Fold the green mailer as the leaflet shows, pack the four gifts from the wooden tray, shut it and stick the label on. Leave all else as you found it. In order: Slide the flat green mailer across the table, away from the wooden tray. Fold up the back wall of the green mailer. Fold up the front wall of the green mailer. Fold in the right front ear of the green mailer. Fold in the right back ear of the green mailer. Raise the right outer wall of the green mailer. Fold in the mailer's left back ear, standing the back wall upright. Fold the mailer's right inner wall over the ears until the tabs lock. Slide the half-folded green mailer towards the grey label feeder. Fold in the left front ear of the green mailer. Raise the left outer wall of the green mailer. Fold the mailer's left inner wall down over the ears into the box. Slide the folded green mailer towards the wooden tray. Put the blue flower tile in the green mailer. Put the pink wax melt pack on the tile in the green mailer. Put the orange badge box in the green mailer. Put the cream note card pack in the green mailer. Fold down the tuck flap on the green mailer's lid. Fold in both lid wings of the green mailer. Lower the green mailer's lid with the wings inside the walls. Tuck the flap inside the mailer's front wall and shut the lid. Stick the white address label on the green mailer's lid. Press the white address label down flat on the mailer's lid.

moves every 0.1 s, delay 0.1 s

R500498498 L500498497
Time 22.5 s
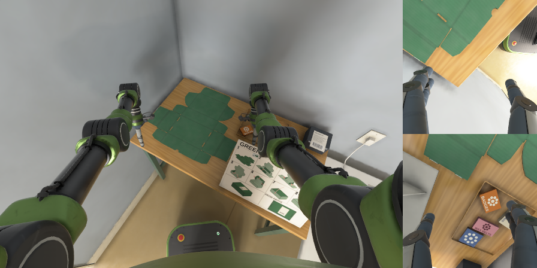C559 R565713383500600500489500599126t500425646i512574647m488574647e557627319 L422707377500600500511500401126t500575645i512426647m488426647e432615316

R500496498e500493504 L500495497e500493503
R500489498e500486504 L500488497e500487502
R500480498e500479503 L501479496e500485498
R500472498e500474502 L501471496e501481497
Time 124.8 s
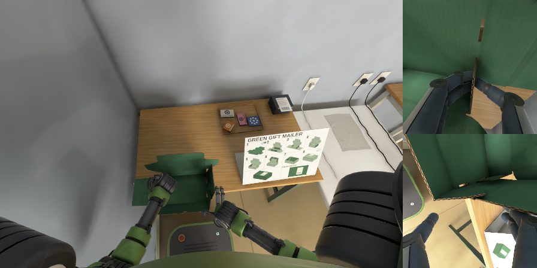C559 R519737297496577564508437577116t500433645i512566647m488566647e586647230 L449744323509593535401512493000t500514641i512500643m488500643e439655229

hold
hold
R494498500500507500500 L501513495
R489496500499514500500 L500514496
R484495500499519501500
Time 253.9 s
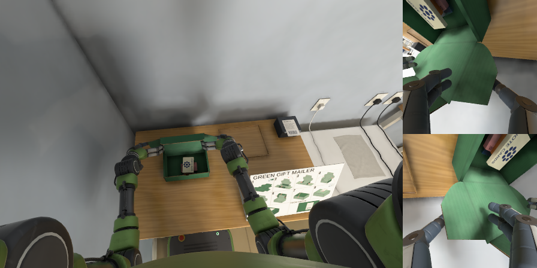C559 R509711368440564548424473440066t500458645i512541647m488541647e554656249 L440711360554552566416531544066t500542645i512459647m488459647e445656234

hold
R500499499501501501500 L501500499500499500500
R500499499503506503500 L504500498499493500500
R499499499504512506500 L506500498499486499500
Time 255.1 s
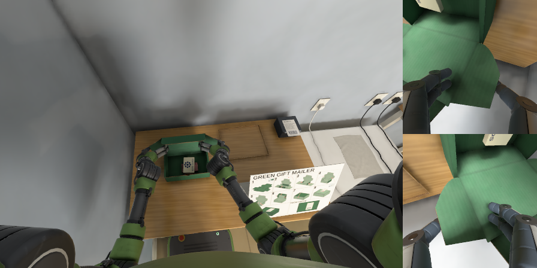C559 R507712366459553574409468473066t500458645i512541647m488541647e556656247 L444712358522553582405532504067t500543645i512459647m488459647e442655228

R487499474501502500500t500501500 L519499479500499500500m500500499
R482500475500493500500 L523499480500507500500t500497500
R478500479500488500500 L526499486500512500500i500502499m500503499
R476500484500486500500t500503500 L527499490500513500500t500492499i500506499m500505500
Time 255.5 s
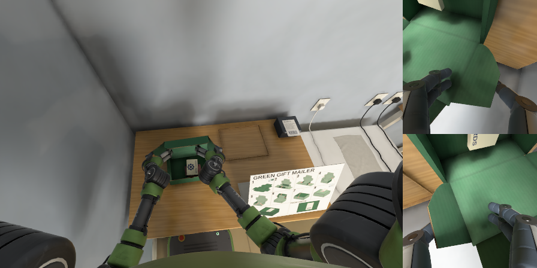C559 R505711360465552578407468480067t500457645i512541647m488541647e559655245 L449712353516553584405532498068t500544646i512459647m488459647e440654224

R481500491 L521499496500510500500t500487498i500509499m500508500
R489500496t500506500 L512500498t500499500i500498501m500498501
Lt500503500i500495500
Rt500507500 Li500494500
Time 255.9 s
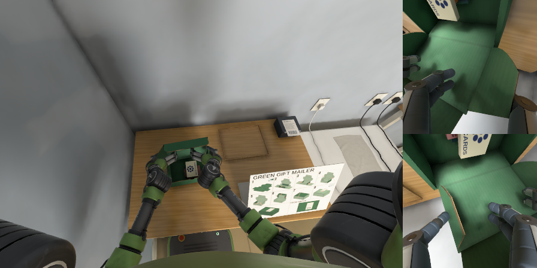C559 R498712355456552573410469469070t500454645i512541647m488541647e560655245 L456711350526553581406532509057t500539645i512465646m488464646e438654222

Rt500507500 Lt500502501
R499499499t500507500
Rt500507500 Lt500499500
Lt500498500
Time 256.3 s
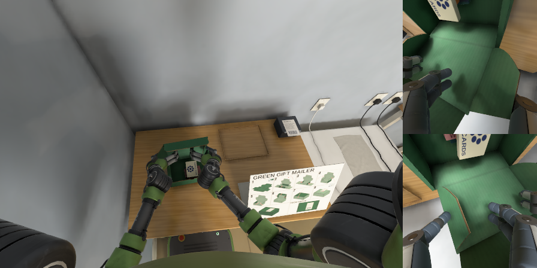C559 R497712355456553573411469468067t500457646i512541647m488541647e560655245 L457711350527553580406532511068t500545646i512459646m488459647e438654222

Rt500502500i500495500m500495500 Lt500501500i500505500m500505500
R500499500500500500500t500499500 L499500500
R500500501500500499500i500495500m500495500 L499501501501499501500t500501500i500505500
R501500501500501498500i500495500m500495500 L499501501501498502500i500505500m500505500
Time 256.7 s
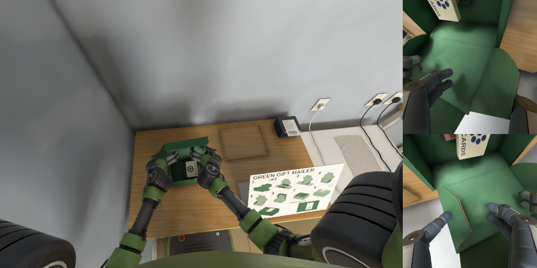C559 R497712355456553573411468468065t500457646i512539647m488539647e560655245 L457711350527553580406532511067t500545646i512461646m488461647e438654222

Ri500495500m500495500 L499501501i500505500m500505500
R501500501501502498500t500501500i500495500m500495500 L498500500500498502500i500505500m500505500
R501501501t500501500i500495500m500494500 L498500500500498502500i500505500m500506500
R501501501501502499500t500501500i500495500m500494500 L499500500500497502500i500505500m500506500
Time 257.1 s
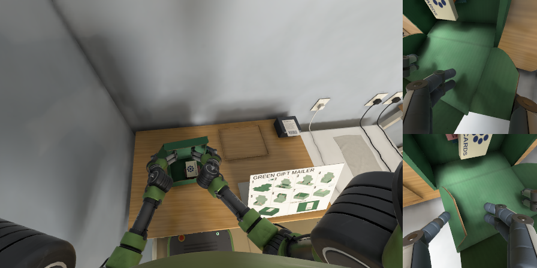C559 R497712355458553573410470469060t500456646i512533647m488532647e559655245 L456712350525553581405530509061t500546646i512468646m488467647e438654223

R501500501501502499500t500501500i500495500m500494500 L499500500i500505500m500506500
R501500501501502498500t500501500i500495500m500494500 L499500500500498501500i500505500m500506500
R502500501500502498500t500501500i500495500m500494500 L499500500500498502500i500505500m500506500
R502500501500502498500t500501500i500495500m500494500 L499500500500498502500i500505500m500506500
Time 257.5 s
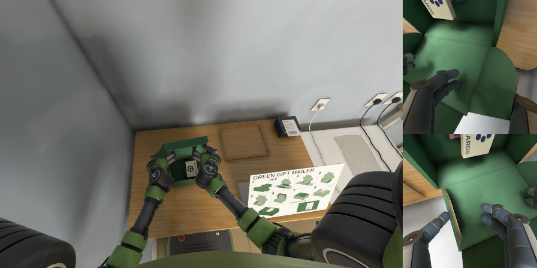C559 R498712356461553575408472471054t500455646i512527647m488526647e559655246 L456712350522554582404528507055t500546646i512473646m488474647e438654224

Ri500495500m500494500 L498500500501498502500i500505500m500506500
R501500500501502498500i500495500m500494500 L498500500501498502500i500505500m500506500
R501500500t500501500i500495500m500494500 L499500500500498502500i500505500m500506500
R502500500501502498500i500495500m500494500 L499500500500497502500i500505500m500506500
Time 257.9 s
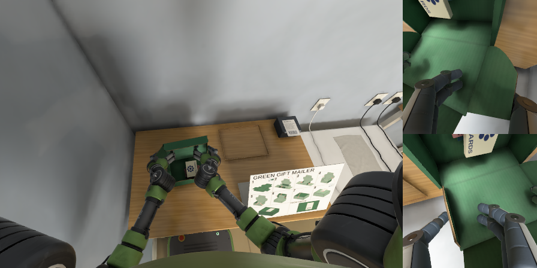C559 R498712356463554576407474473048t500455645i512522647m488519647e558655247 L455712351519554582404526505049t500546646i512479646m488481647e438654224

Ri500495500m500494500 Li500505500m500506499
R502500500500502498500t500501500i500495500m500494500 L498500499500498502500i500505500m500507499
R502500500500502498500i500495500m500494500 L498500499500498502500i500505500m500507499
R501500500501502498500i500495500m500494500 L497500500500497502500i500505500m500507499
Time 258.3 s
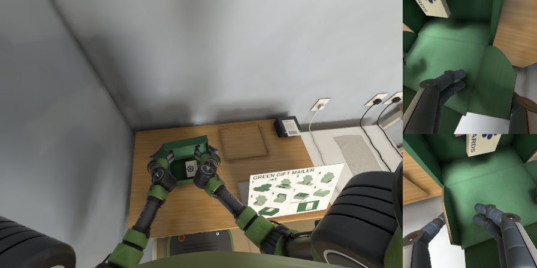C559 R499712356466554577406476475043t500455645i512517647m488513647e558655248 L455712351516554583403524503045t500546646i512484647m488484647e438654225

R501500500501502498500i500495500m500494500 L497499500500497502500i500505500m500506500
R502500500i500495500m500495499 L498499500500497502500i500505500m500506500
R502500500500502499500i500495500 L499499500i500505500m500506499
Ri500495500 Li500505500m500506499
